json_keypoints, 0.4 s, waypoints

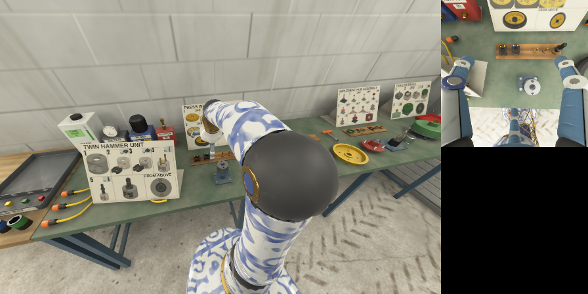R 509 -77 1124, 49 -9 -87, -63 -73 -28, 142, tips 0 -81 147, 70 40 147, -70 40 147. Base. Camera 14 114 1557, 67 -34 -66, -45 -89 0
{"arm": {"points": [449.7, -66.0, 1227.6, 559.4, -17.6, 1146.4, 458.0, -135.7, 1100.9], "thumb": [0.0, -80.9, 146.8], "index": [70.0, 40.4, 146.8], "middle": [-70.0, 40.4, 146.8]}, "base": [0.0, 0.0, 0.000]}

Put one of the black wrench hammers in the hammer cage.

{"arm": {"points": [478.7, -73.3, 1199.0, 578.8, -35.9, 1112.7, 494.9, -133.3, 1076.6], "thumb": [0.0, -65.1, 146.9], "index": [53.7, 31.3, 147.1], "middle": [-53.7, 31.3, 147.1]}, "base": [-0.2, 0.0, 0.000]}
